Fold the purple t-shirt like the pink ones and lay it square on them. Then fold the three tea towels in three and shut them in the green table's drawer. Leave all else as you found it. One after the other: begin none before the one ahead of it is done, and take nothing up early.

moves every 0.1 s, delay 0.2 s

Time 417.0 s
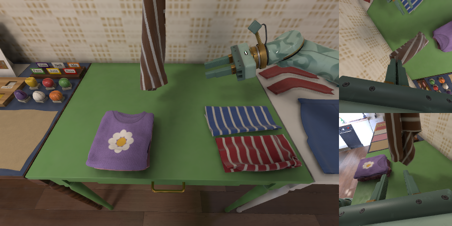C550 R528573355408537510509496600037e613546286 L491505365519590538426539445002e448488288 E500550

R494505498 L500500502503509511500
R495506499500501500500 L501500502503509512500
R495506499 L500500502503509512500
R495505499500501500500 L500500502503510511500
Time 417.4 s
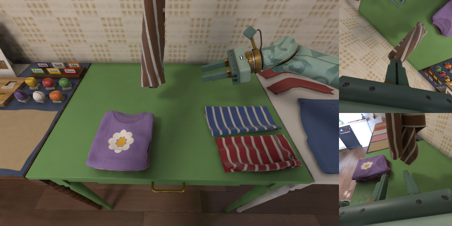C550 R526576355408536511510496599037e612547286 L491505366509591541414528458002e454489288 E500550

R495505499500502500500 L500500501502509510500
R496503499 L500499500501505507500
hold
hold
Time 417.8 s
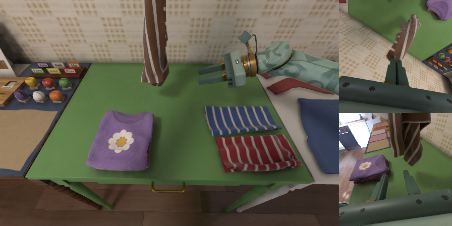C550 R524579355408536513512496599037e612548286 L492505367500590543405514471002e462491287 E500550

hold
hold
hold
hold
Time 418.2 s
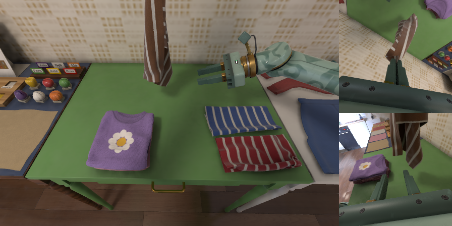C550 R523579355408536513512497599037e612549286 L492505367499590544405513471002e465492287 E500550

hold
hold
hold
hold
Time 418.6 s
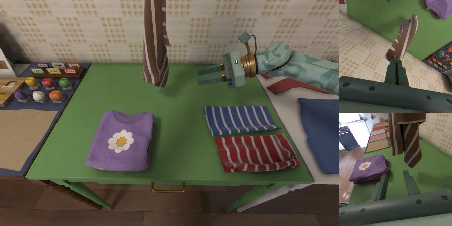C550 R523579355408536513512496599037e612549286 L492505367499590544405513471002e465492287 E500550

hold
hold
hold
hold
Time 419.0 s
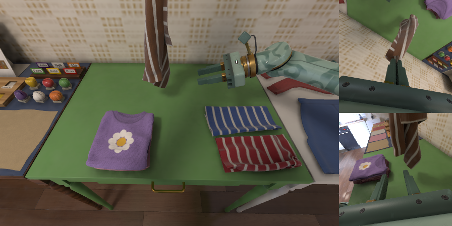C550 R523579355408536513512496599037e612549286 L492505367499590544405513471002e465492287 E500550

hold
hold
hold
hold
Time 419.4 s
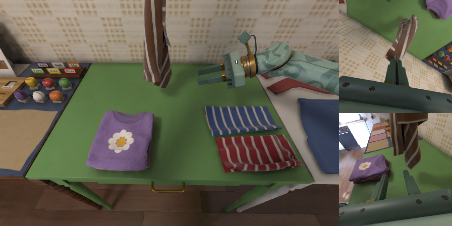C550 R523579355408536513512496599037e612549286 L492505367499590544405513471002e465492287 E500550

hold
hold
hold
hold
